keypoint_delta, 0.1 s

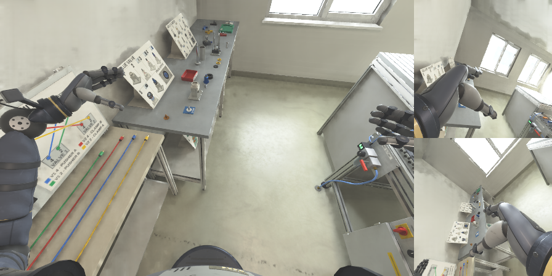R 353 229 227, -81 12 57, 58 10 81, 96, tips 15 -12 123, 21 106 124, 4 106 125, -13 107 122, -28 104 102. L -253 265 407, 92 29 27, 13 44 -89, 96, tips 15 12 123, 21 -106 124, 4 -106 125, -13 -107 122, -28 -104 102. Base. Camera 702, 0 77 64, 100 0 0

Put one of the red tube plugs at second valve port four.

R500501504500500500500501500 L500502504500499500501500500 B527500501
